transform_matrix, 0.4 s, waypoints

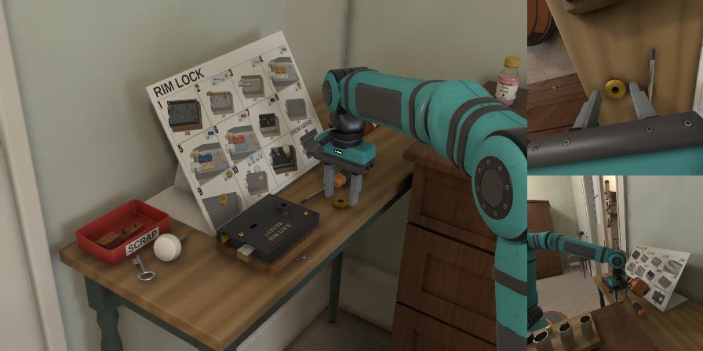R 783 -103 27, 0 0 -100, 87 49 0, 46. Base. Camera -200 497 725, 79 -35 -50, -40 -92 1
matrix: -0.493 0.870 -0.002 0.783 0.870 0.493 0.000 -0.103 0.001 -0.001 -1.000 0.027; gripper: 0.046
base: 0.000 0.000 0.000

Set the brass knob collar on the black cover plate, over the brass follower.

matrix: -0.493 0.870 -0.002 0.782 0.870 0.493 0.001 -0.102 0.002 -0.002 -1.000 0.013
